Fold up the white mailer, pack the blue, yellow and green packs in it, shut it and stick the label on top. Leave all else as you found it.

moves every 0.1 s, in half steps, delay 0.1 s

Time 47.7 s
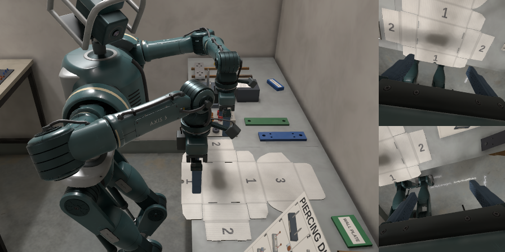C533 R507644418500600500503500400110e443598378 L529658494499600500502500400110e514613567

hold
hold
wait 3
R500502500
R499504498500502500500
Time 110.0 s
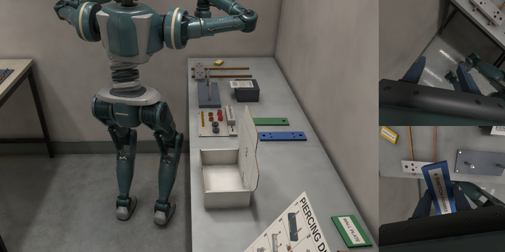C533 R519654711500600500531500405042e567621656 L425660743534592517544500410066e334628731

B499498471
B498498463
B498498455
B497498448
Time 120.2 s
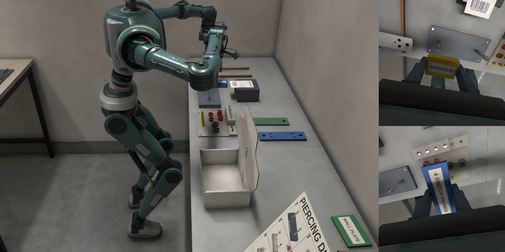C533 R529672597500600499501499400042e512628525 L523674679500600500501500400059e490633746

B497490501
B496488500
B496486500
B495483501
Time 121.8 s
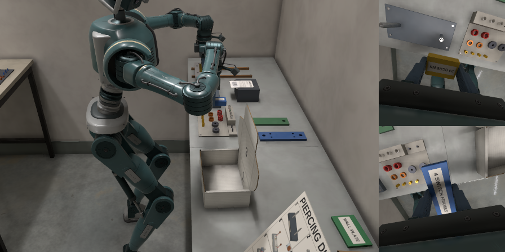C533 R524672554500600499503499400042e508628482 L516674636500600500502500400059e483633702

B489461502
B489460502
B489460502
B488460502
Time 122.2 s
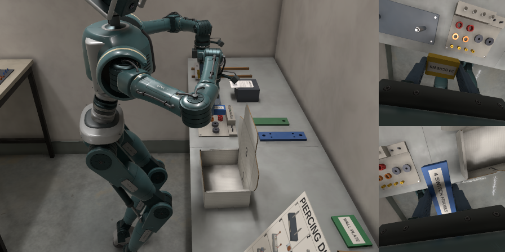C533 R522672537500600500503500400042e507628465 L514674619500600500503500400059e480633685

R500500500 B488460502
B488460502
B489461502
B489461502
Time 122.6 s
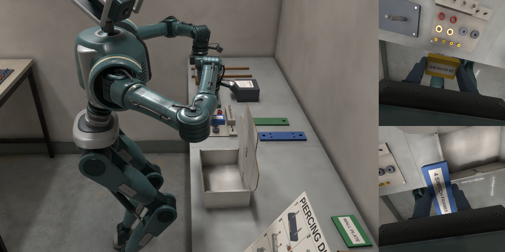C533 R520672522500600500504500400042e505628452 L512674604500600500503500400059e478633671

B489462502
B489463502
B490464501
B490465501
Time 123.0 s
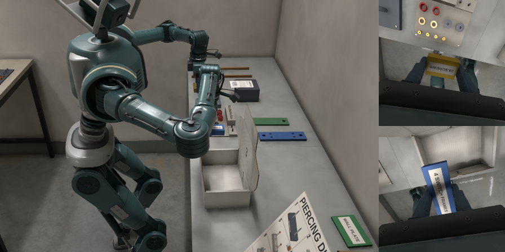C533 R518672503500600500504500400042e504628431 L509674585500600500504500400059e475633650

B490467502
B491469502
B492470501
B492472501
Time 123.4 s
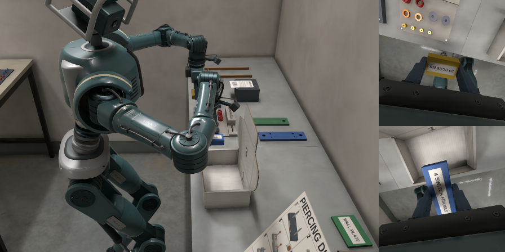C533 R517672491500600500505500400042e503628420 L508674573500600500504500400059e473633640

B492474501
B493476501
B494479501
B495481501
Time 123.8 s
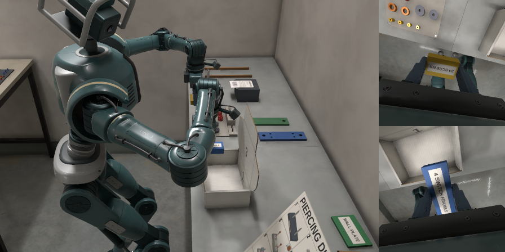C533 R516672479500600500505500400042e502628406 L507674560500600500505500400059e471633626

B495483501
B496486501
B497489501
B497491500
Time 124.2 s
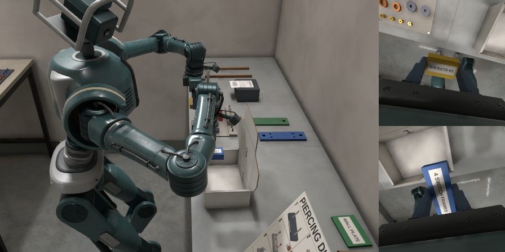C533 R516672472500600500505500400042e502628400 L506674554500600500505500400059e471633619

B498494500
B499497500
hold
hold
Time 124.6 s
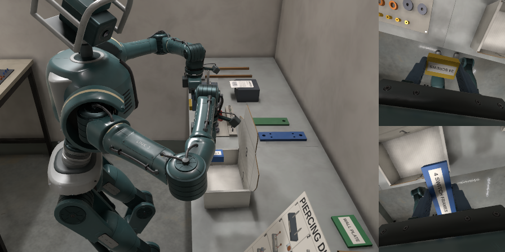C533 R515672471500600500505500400042e502628398 L506674552500600500505500400059e470633617

hold
hold
R515514509
R533530518
R552548527
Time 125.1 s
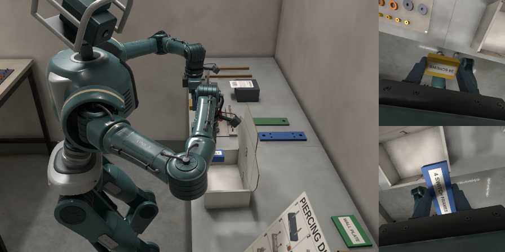C533 R518674472500600499505499400042e503630400 L505674552500600500505500400059e470633617

R563560532502498499500
R558574530
R548580524
R534570515
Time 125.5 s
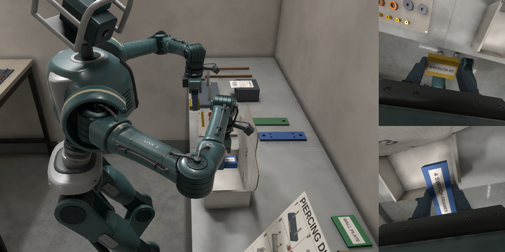C533 R530688478499600500506500400042e507637407 L506674553500600500505500400059e470633617

R519560509
R508566503e499522507
R501578502
R498580501
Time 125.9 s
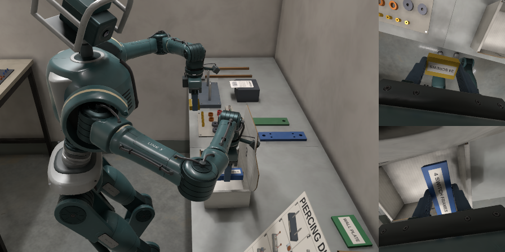C533 R534703479500600500506500400042e507643410 L506674552500600500505500400059e470633617

R498574501
R500552500
R500532500
R500516500
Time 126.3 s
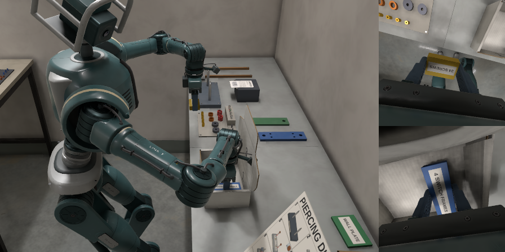C533 R534717479500600500506500400042e506648411 L506674552500600500505500400059e470633617

R498510501500500500507
hold
R500500500
hold
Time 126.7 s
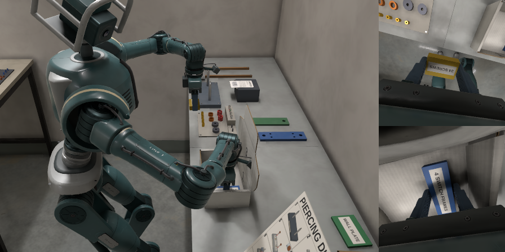C533 R534719479500600500506500400049e506649412 L506674552500600500505500400059e470633617

hold
hold
R500478500
R500454500
R500434500
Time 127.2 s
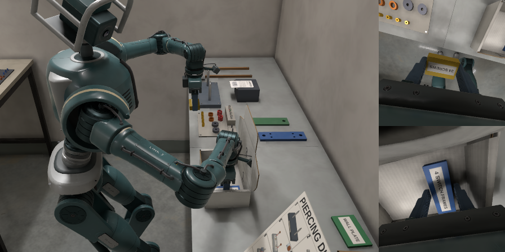C533 R534714479500600500506500400049e506647411 L506674552500600500505500400059e470633617

R499422498e507462490
R502412499e507456492
R503412497e505460491 L503500497
R500430480500504500500 L511504477
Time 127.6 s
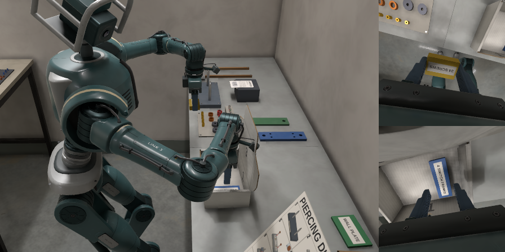C533 R534696479500600500506500400049e508639409 L506674552500600500505500400059e471633617

R497450460499510498500 L523510454
R496450434497518499500 L536516426
R497438418497522497500 L548522408
R496434411497526497500 L552524397
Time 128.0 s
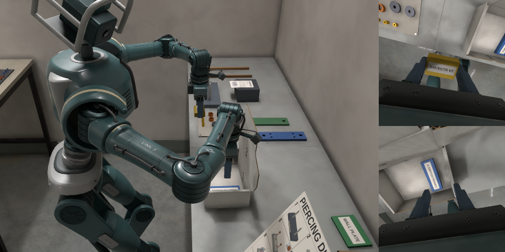C533 R533683466502600499494499400049e501633398 L513677538500600500505500400059e482635605

R500434414496530495540 L553526396
R508440421494542496540 L552528397
R514444430493554494540 L550532398e540504400
R521448435492560493540 L544544400
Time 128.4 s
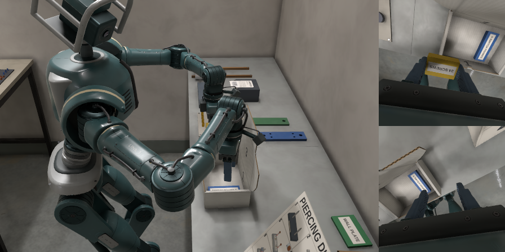C533 R534670449505600495464497407070e493628389 L524684515499600500505500400059e493637583

R521452440491560491500 L538552405499498498500
R517460450492552493500 L531548424
R512470464496538495500 L521538446
R507484481498520496500 L512540473
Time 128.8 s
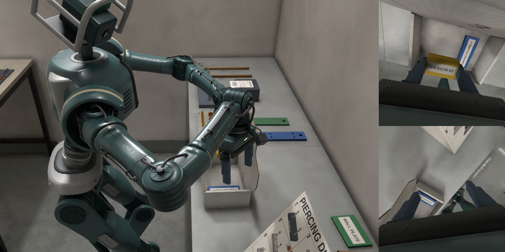C533 R537661438506599488432495427101e490625387 L530693499500600500506500400059e495640565

L505552491
L503570501
L501580502500500500500
L500580500e491532491
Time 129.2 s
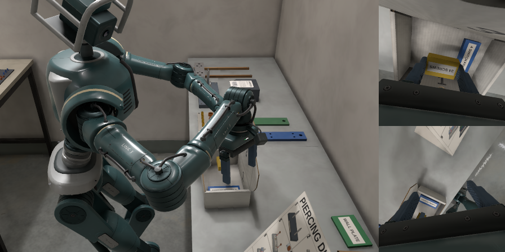C533 R537660438507599487430496429101e490625386 L531705498500600500506500400059e494645563

Re500492500 L500574500e491528491
L501554502
L500534500
L500516500
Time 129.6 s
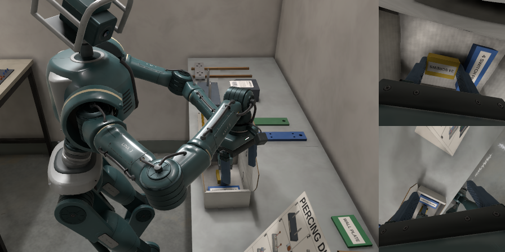C533 R537660438507599487430496429101e490624386 L531720498500600500506500400059e492653561

L500508500500500500508
L500504500
hold
hold
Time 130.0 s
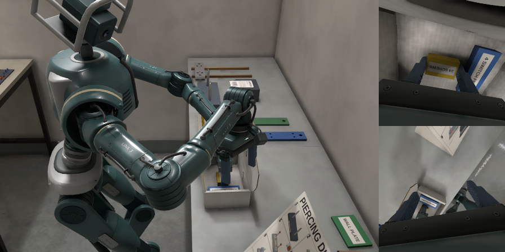C533 R537660438507599487430496429101e490624386 L531721498500600500506500400059e492653561

hold
hold
hold
hold
R516500501498506501500 L500478500
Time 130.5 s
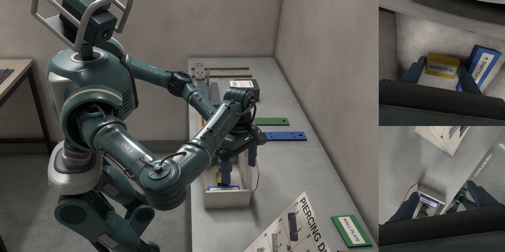C533 R537660438507599487430496429101e490624386 L531721498500600500506500400067e492653561

R537502503497516499500 L500454500
R565502507496530495500 L500434500
R586504509495542494500 L500420500
R599504509494548492500 L500410500e513454509
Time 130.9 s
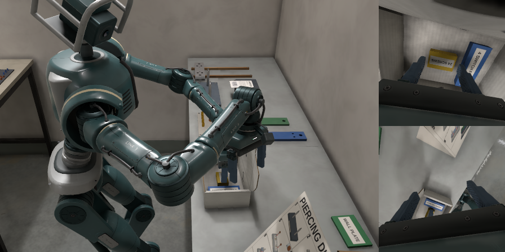C533 R547661439506599484419496441101e498624394 L531710497500600500506500400067e494648563

R605504509494550492500 L498412505500500500497e512452512
R605502509494550492500 L493432523
R597502510494546492500 L483452545500500500497
R574502508495534494500 L474454572
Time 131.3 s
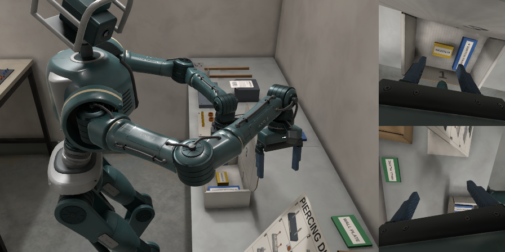C533 R569661440503598478403498475101e510623411 L530694501500600500506500400061e495640570

R548500504497522495500 L466444593501500502497
R522500501497512495500 L457444603501498502500
R507500501 L450454607500496500497e462478608
L445470609500494500500
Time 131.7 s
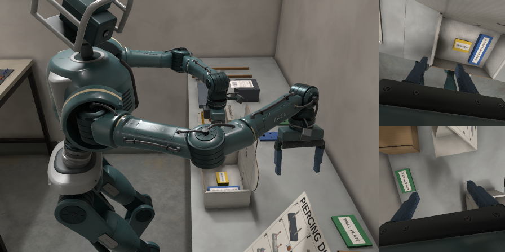C533 R578662441502597476401500490101e513622417 L522682521500600500507500400055e489636592

L439480612501492502497
L437484611501492502500
L437484611501490502497
L435486612501490502500
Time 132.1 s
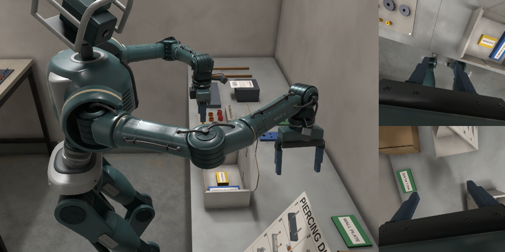C533 R578662441503597476401500489101e513622417 L509677545501600500512500401049e474635614

L439486607501492502497
L451488589501494502500
L463492563501494502497
L480496533
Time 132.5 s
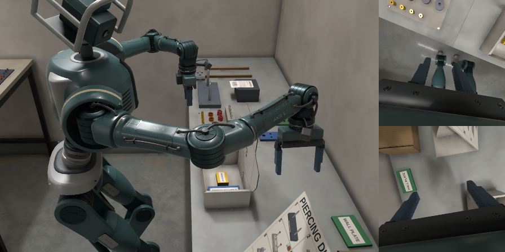C533 R578662441503597476401500489101e513622417 L498674565501600500518500402043e455633628

L494500511501500502497
hold
L502500499500500500497
hold
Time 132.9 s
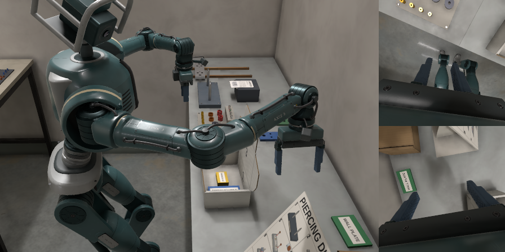C533 R578662441503597476401500489101e513622417 L496674568500600500519500402040e454633628

L500500500500500500497
hold
L500500500500500500497
hold
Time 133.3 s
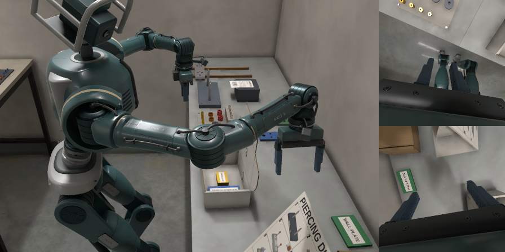C533 R578662441503597476401500489101e513622417 L496674568500600500519500402034e454633628

L500500500500500500497
hold
L500500500500500500497
R499500498
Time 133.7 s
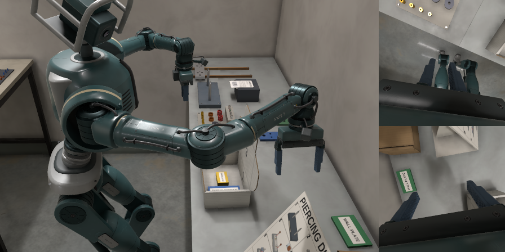C533 R578662441503597476401500489101e513622417 L496674568500600500519500402025e454633628

R498500496 B500500502
R497500493 B500500503
R496500491500502500500e496494491 B501499504
R495500489 B501499505
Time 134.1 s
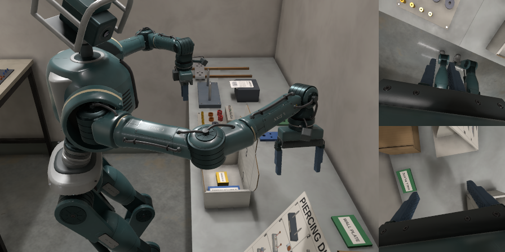C533 R578662441503597476401500489101e513622416 L496674569500600500519500402025e453633629

R494500487501502502500 B501499507
R491498486501504502500 B500499508
R490498483500504500500 B500499509
R489500481500504500500 B501498510
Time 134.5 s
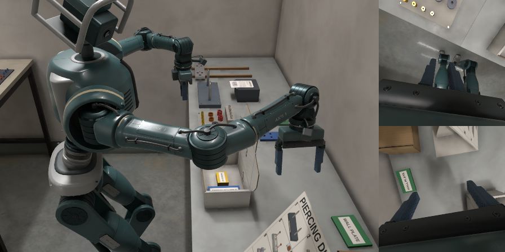C533 R578662441502597476401500489101e514622416 L495674570500600500521500402025e451633629

R488500479500504500500 B501498511
R487502477500504500500 B501498512
R486500474500506500500 B501498513
R485500472500506500500 B502498514
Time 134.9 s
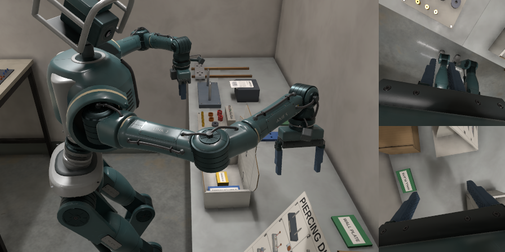C533 R578662441503597476401500489101e515622413 L493674572500600500525500403025e446633629

R484500470500506500500 B502498515
R483500468500506500500 B502497516
R480500467500508500500 B501497517
R479500464500508500500 B501497518
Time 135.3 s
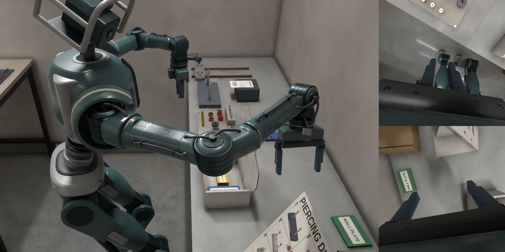C533 R578661441503597476401500489101e517623410 L490674574500600500529500404025e441633630

R479500464500508500500 B502497518
R479500464500508500500 B502497519
R480500461500508500500 B502497520
R477498460500508500500 B502497521
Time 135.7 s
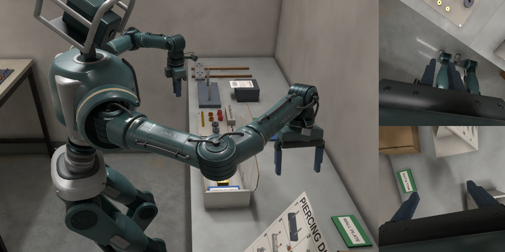C533 R578662441503597476401501490101e519624408 L488674577500600500534500406025e436633630

R476498458501508502500 B502497522
R475500456499508503500e474498463 B502497522
R475500456498510501500e475494465 B502496523
R475500454500510500500 B502496523
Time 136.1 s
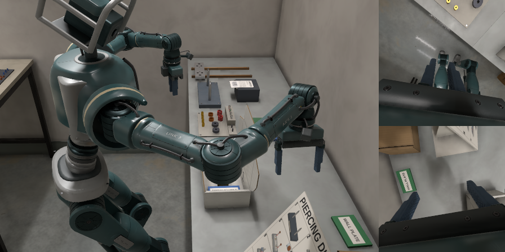C533 R578661441503597476401500489101e522624405 L483674580500600500541500409025e427633629

R475500454500510500500 B502496524
R474500453500510500500 B503497524
R474500453500510500500 B503496524
R474500453500510500500 B502496524
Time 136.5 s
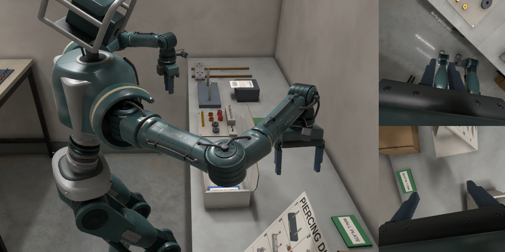C533 R578662441503597476401500489101e524624403 L478674583500600500547500412025e419633628

R473500451500510500500 B502496525
R473498451500510500500 B503496525
R474498453500510500500 B503496525
R474500453500510500500 B502496525
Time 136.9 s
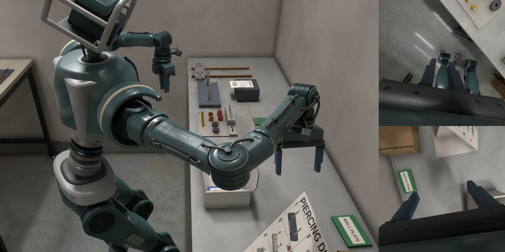C533 R578661441503597476401501489101e526624401 L473674586500600500554500416025e411633626

R471500452498510501500 B502497525
R471500452498510501500 B502497525
R473500451501510502500 B503496525
R475500450501510502500 B503496525
